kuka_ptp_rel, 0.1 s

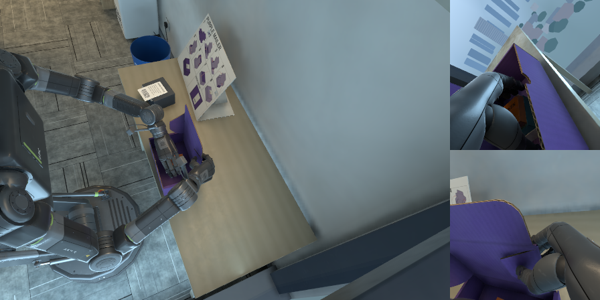R joints 23 15 -7 101 51 -68 34, 527 -105 951, 3 79 -61, 100 -3 1, 3, tips 15 40 122, 21 57 124, 5 58 124, -13 58 122, -27 58 109. L joints 36 21 -51 89 70 -56 -58, 438 -25 805, 21 -20 -96, 6 98 -19, 96, tips 15 13 123, 21 -105 124, 3 -105 125, -13 -106 122, -28 -104 103. Torso joints 323. Base. Camera 316 -550 1862, 30 42 -86, 92 -37 14

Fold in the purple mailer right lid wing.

R: PTP_REL {A1 0.02, A2 0.00, A3 0.00, A4 -0.06, A5 0.02, A6 0.01, A7 -0.03}
R: GRIP(0.0)
R: SET_thumb({thumb_x 0.0, thumb_y -5.3, thumb_z 1.2})
R: SET_index({index_x 0.7, index_y 3.1, index_z 1.1})
R: SET_middle({middle_x 0.0, middle_y 3.0, middle_z 1.0})
R: SET_ring({ring_x 0.2, ring_y 2.0, ring_z 0.0})
R: SET_little({little_x 0.2, little_y 2.0, little_z -0.2})
L: PTP_REL {A1 0.02, A2 -0.03, A3 0.00, A4 -0.06, A5 0.01, A6 -0.01, A7 -0.02}
L: GRIP(87.4)
